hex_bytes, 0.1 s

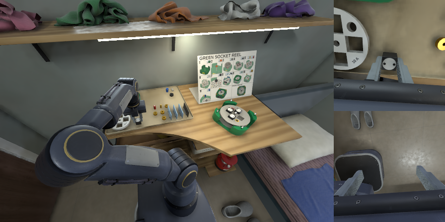R 420 466 -350, 0 100 0, 20 0 -98, 110. L -163 493 392, 0 100 0, 97 0 23, 29. Base. Head 78 47. Camera 1308, 0 73 68, 100 0 0

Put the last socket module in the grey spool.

80080080080080080000080286873E800800800FFF800800800800800
